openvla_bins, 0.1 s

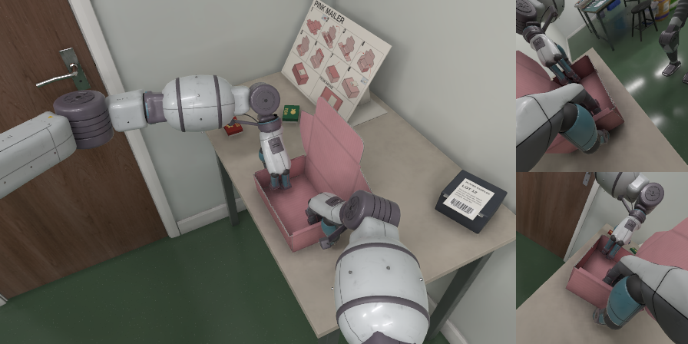R 164 154 983, 5 65 76, -39 -69 61, 34, tips 21 31 153, 29 85 154, 5 85 154. L 46 26 1136, 2 57 82, -41 -74 53, 3, tips 23 -44 151, 31 -66 150, 6 -69 150. Base. Camera 864, -7 -69 -72

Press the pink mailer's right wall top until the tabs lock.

126 116 115 129 128 128 74 128 128 128 128 128 128 128 128 128 128 128 128 128 128 128 1 128 128 128 128 128 128 128 128 128 128 128 128
